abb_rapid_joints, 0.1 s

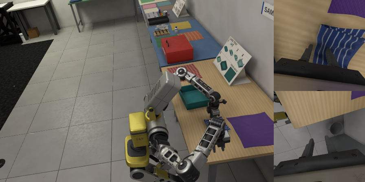R joints 148 61 -121 113 -62 96 -41, 366 -277 963, 9 0 -100, 100 -3 9, 36. L joints 119 20 -123 89 -61 71 57, 473 93 818, 0 0 -100, 1 -100 0, 44. Torso joints 227. Base. Camera 12 -1025 2006, -4 80 -59, 99 -7 -15
T_ROB_R: MoveAbsJ [147.7,60.7,-120.8,112.9,-62.1,96.4,-41.0], vmax, fine, tool0;
T_ROB_R: g_MoveTo 36.4;
T_ROB_L: MoveAbsJ [119.4,20.5,-123.0,89.4,-60.9,71.2,56.8], vmax, fine, tool0;
T_ROB_L: g_MoveTo 44.1;
Set_torso [227.3];
Set_base [0.0,0.0,0.0];

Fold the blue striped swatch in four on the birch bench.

T_ROB_L: MoveAbsJ [118.9,20.5,-123.2,89.6,-61.3,70.5,56.9], vmax, fine, tool0;
